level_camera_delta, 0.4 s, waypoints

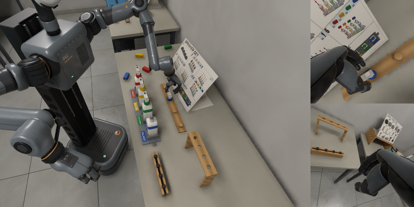R -228 635 236, 0 100 0, 94 0 -33, 28, tips 16 24 123, 26 69 124, 6 69 124, -13 40 66. L 101 870 842, -31 95 -7, -92 -32 -24, 43, tips 17 -17 124, 26 -76 124, 6 -76 124, -13 -40 67. Base. Camera 1720, 0 76 65, 100 0 0

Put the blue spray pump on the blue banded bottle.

R500500500500500500499t500500500i500500500m500500500r500500500 L500510499500500500493t499495500i500504500m500504500r500500499
